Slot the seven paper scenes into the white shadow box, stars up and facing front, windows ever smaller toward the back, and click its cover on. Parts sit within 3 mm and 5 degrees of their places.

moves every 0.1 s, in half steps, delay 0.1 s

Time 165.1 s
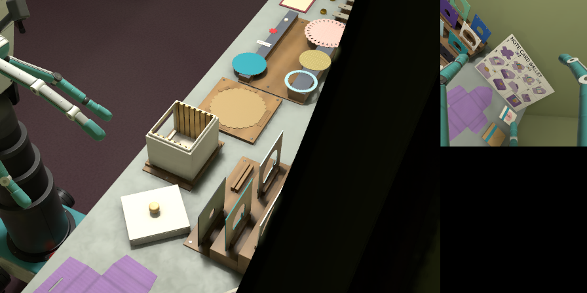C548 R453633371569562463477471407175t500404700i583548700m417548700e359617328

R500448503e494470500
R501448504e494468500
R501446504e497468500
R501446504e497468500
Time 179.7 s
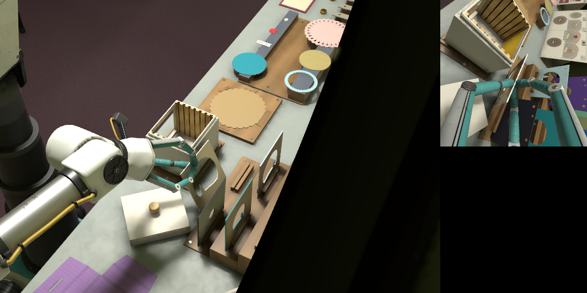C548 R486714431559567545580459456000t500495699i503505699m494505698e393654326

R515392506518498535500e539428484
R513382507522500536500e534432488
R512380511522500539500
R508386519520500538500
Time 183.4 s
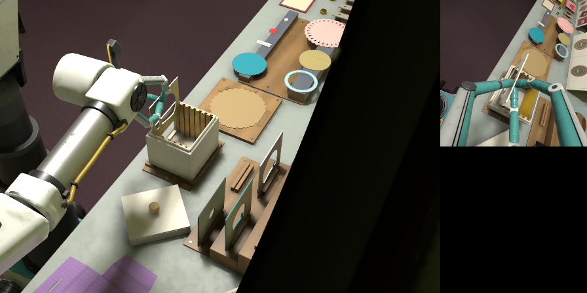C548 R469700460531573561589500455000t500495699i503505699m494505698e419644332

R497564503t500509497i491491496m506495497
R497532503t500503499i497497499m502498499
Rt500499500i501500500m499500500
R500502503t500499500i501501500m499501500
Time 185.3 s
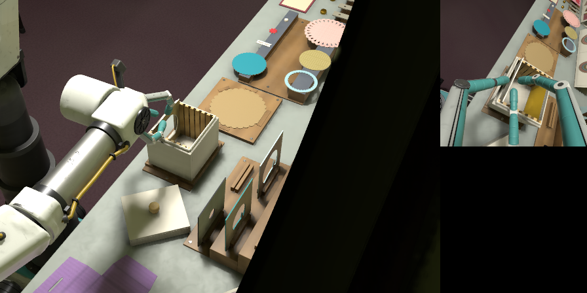C548 R470707459531573561589500455021t500483699i514509700m485508699e417648333

R603468455i501500500
R612480450503502497500m501500500
R616486449
R616488449503502497500
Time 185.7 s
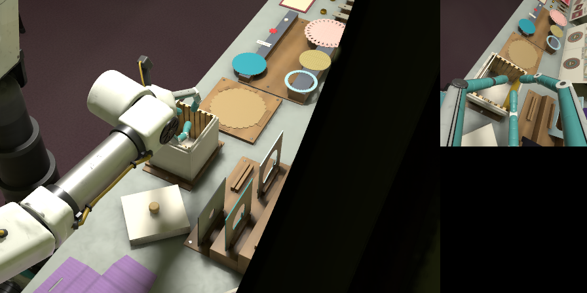C548 R486701452532573561589500454025t500482699i516510700m483509700e419643332

R616486449
R615488448503502497500
R615488448e526506520
R610490452503502497500e529506523
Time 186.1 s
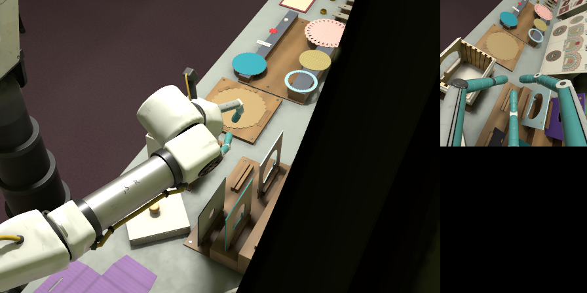C548 R507699443532571562589500454025t500482699i516510700m483509700e422644334

R595490459
R573492469
R540494483
R518496493
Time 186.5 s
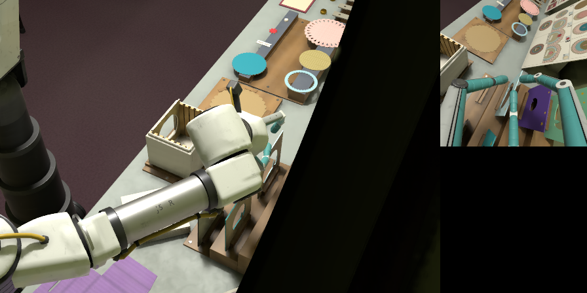C548 R525697435533570563588501453025t500482699i516510700m483509700e428644338

R503496500
hold
hold
R498514504500502500500t500502500i498498500m503499500
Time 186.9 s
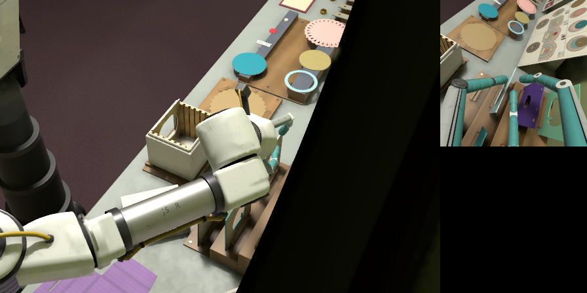C548 R527697434534570563588500453025t500482699i516510700m483509700e429644339

R497530505t500503499i495497498m505497498
R497540505t500502500i498499500m502499500
R498536504t500503499i496498499m504498499
R498532504t500506499i493496498m507496498
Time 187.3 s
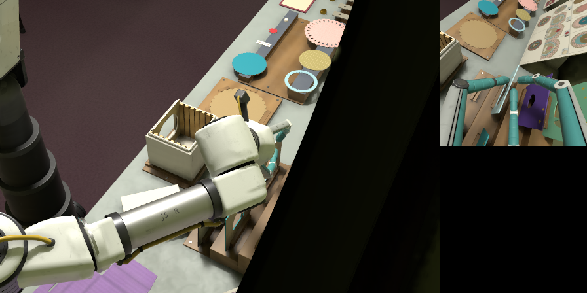C548 R527702434534570563588500452018t500484699i513508699m487508699e428647340

R498528501t500503501i497498501m503498501
R498518501t500502501i498499501m502499501
Rt500502501i499500502m501499502
R498500504t500505500i496498500m504498500
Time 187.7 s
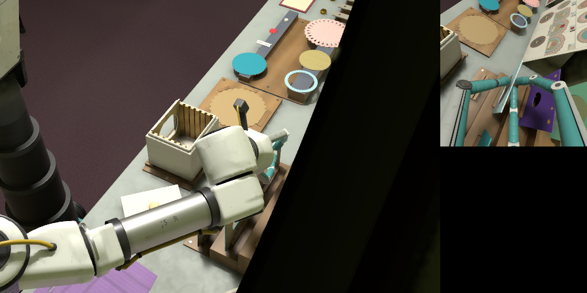C548 R527707434534570563588500452009t500488699i509505699m491505699e427650340

Rt500505500i496498500m504498500
Rt500505500i496497500m505497500
Rt500499500i500499500
Rt500504498i495496497m505496497
Rt500509496i489494495m509494495
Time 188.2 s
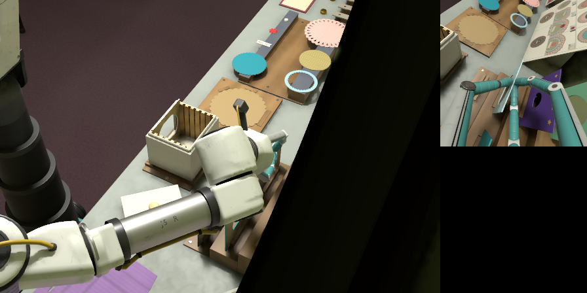C548 R527707434534570563588500452002t500491700i506504700m495504701e427650341

Rt500513495i486492493m512492493
R498494501i487492494
R498480501
R494460505m512492494
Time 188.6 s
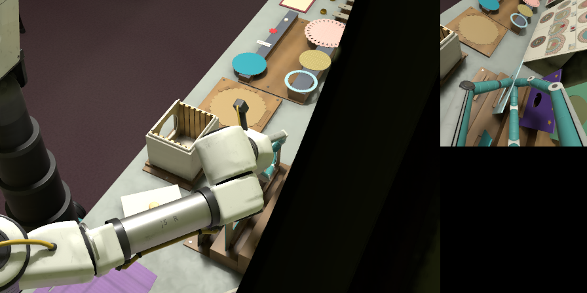C548 R527707434534570563588500452000t500493699i504503699m496503699e427650341

R472442520498500501500t500510496
R445432537497500503500
R419432556494500505500
R404438563494500505500
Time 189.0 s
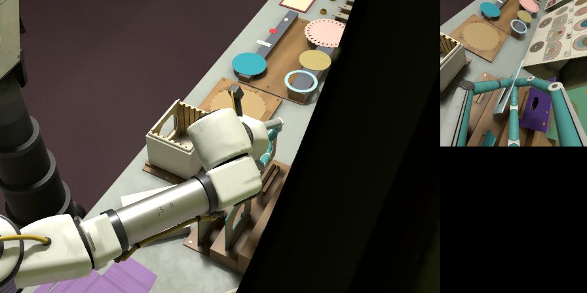C548 R523698436534571562588500452000t500493699i504503699m496503699e427645338

R396442566492500506500e502440483
R395444567492500506500
R393452569492498506500
R390462571492498506500
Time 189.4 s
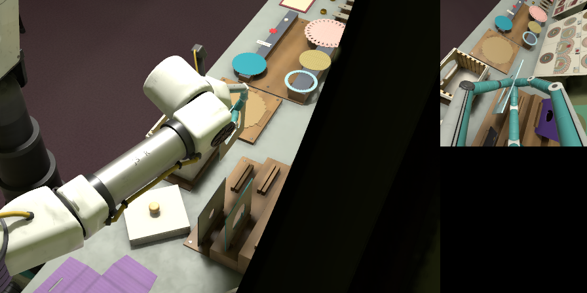C548 R505688447532574559587500451000t500493699i504503699m496503699e427634335

R389474572492498506500
R389484570492500506500
R405492561492500506500
R427494546e526480523
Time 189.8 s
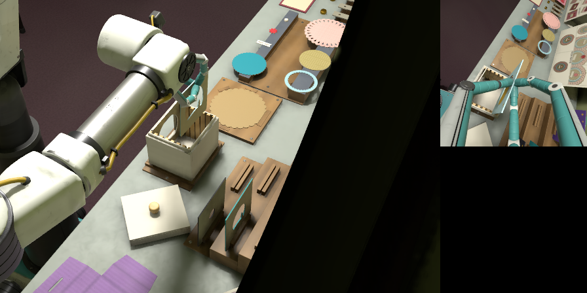C548 R486683459530578555588501452000t500493699i504503699m496503699e431628336

R457496530
hold
hold
R497498503498498501500
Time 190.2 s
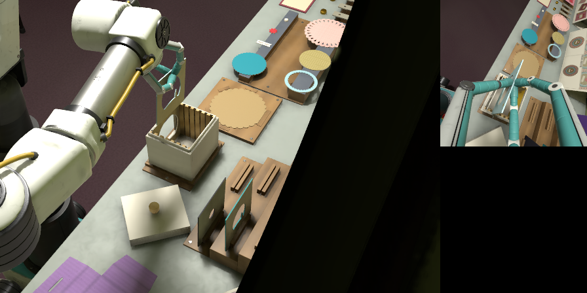C548 R476683464528579554587501452000t500493699i504503699m496503699e435625339

hold
hold
R500518503500502500500
R500536500502502499500
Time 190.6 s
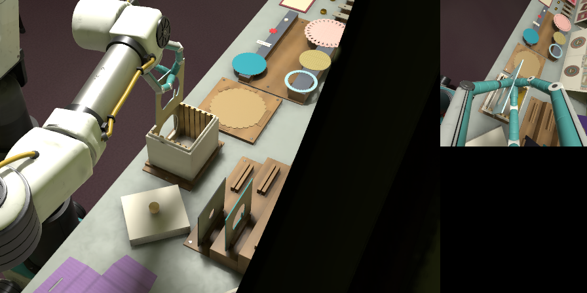C548 R476683464528580553588502452000t500493699i504503699m496503699e436625340

R501538502
R501526504
R502510509503500497500
R502506509507500497500
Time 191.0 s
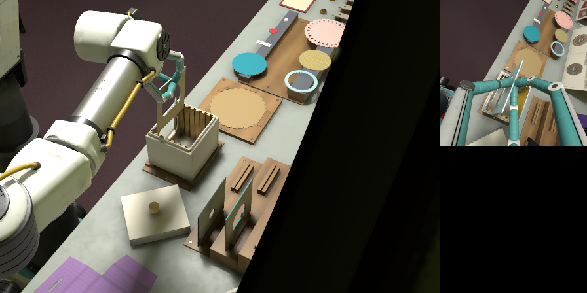C548 R476688464528579554587502451000t500493699i504503699m496503699e435629339

R496510495516502492500
R488518482521502488500
R485532479518500490500
R487548484
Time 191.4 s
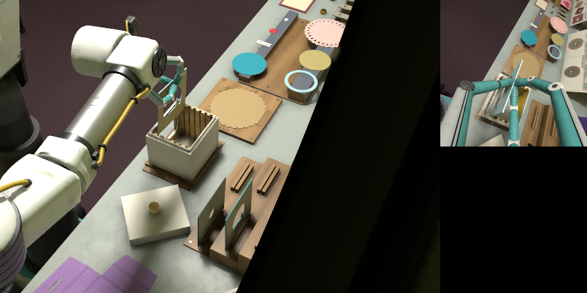C548 R476690464532574560587502451000t500493699i505503699m496503699e428634335

R495576497503500497500
R498596501
R498588504
R498562504t500508498i490494496m509494496e488526502
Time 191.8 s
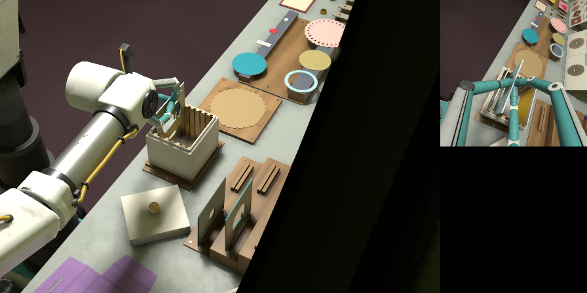C548 R475702462534570563587502451000t500493699i505503699m496503699e421642333

R500532503t500503499i497498499m503498499
Rt500499500i501500500m499500500
Rt500499500i501501500m499501500
Rt500498500i502501500m499501500
